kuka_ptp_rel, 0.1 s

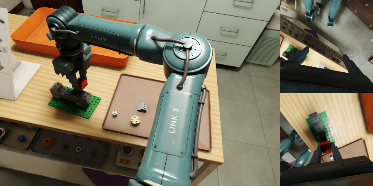R joints 112 28 -108 87 -70 84 2, 503 -127 111, 0 0 -100, 80 -61 0, 30. L joints 121 39 -88 117 121 -98 81, 332 119 217, 0 0 -100, 0 100 0, 110. Torso joints 268. Base. Camera 57 -202 589, 61 -17 -78, -19 -98 7

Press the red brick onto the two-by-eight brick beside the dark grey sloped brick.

R: PTP_REL {A1 -0.90, A2 -2.98, A3 0.46, A4 -2.91, A5 -0.22, A6 0.09, A7 -1.70}
R: GRIP(0.4)
